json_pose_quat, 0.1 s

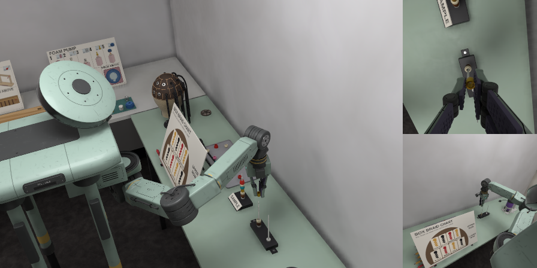R 671 -194 967, 0 0 -100, 97 -26 0, 11. Base. Camera 118 -1300 2096, 25 78 -57, 93 -36 -9
{"arm": {"position": [0.671, -0.194, 0.967], "rotation": [0.000, -0.793, -0.609, -0.003], "gripper": 0.011}, "base": [0.000, 0.000, 0.000]}

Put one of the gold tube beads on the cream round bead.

{"arm": {"position": [0.663, -0.207, 0.968], "rotation": [0.001, -0.793, -0.609, 0.000], "gripper": 0.000}}
